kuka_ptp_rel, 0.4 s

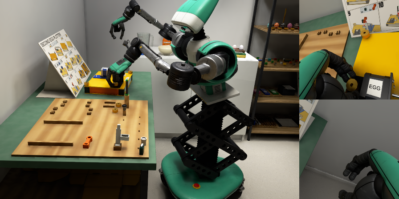R joints 135 86 -84 112 -102 96 -136, 481 -419 1053, 0 0 -100, 92 -39 0, 26, tips 15 26 124, 24 68 125, 7 67 125, -10 40 66, -22 39 59. L joints 103 41 -78 116 56 -93 94, 551 76 914, 6 -17 -98, -94 -34 0, 23, tips 15 -26 125, 24 -65 125, 6 -63 125, -10 -40 61, -21 -39 55. Torso joints 140. Base. Camera 684 1410 1378, -21 -90 -38, -98 21 3

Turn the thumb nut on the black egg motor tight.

R: PTP_REL {A1 -0.08, A2 0.00, A3 -0.07, A4 -0.06, A5 -0.03, A6 -0.10, A7 -0.03}
L: PTP_REL {A1 0.02, A2 -1.14, A3 -0.15, A4 -0.48, A5 -0.58, A6 -2.20, A7 2.68}
L: GRIP(5.1)
L: SET_thumb({thumb_x 1.0, thumb_y -13.7, thumb_z -3.7})
L: SET_index({index_x -1.1, index_y 3.4, index_z -2.3})
L: SET_middle({middle_x 0.0, middle_y 2.4, middle_z -2.4})
L: SET_ring({ring_x 0.1, ring_y -0.5, ring_z -2.9})
L: SET_little({little_x 0.2, little_y -0.5, little_z -2.8})
